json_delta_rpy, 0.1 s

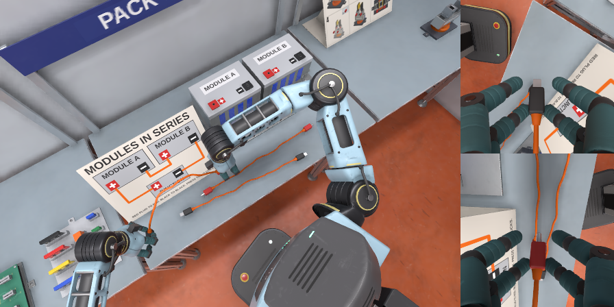R 421 -131 185, 4 -4 -100, -97 26 -4, 32, tips 19 -24 131, 19 24 131, -19 15 130, -19 -15 130. L 458 193 196, 2 -20 -98, 99 15 -1, 32, tips 19 24 131, 19 -24 131, -19 -16 130, -19 15 130. Base. Camera 182 49 1012, 28 -26 -92, -77 -64 -6

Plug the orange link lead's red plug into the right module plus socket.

{"right": {"position": {"x": 1.6, "y": 0.8, "z": 1.3}, "rotation": {"roll": 0.5, "pitch": 0.0, "yaw": -0.1}}, "left": {"position": {"x": 0.9, "y": -1.1, "z": 2.0}, "rotation": {"roll": -0.6, "pitch": -0.3, "yaw": -0.5}}}
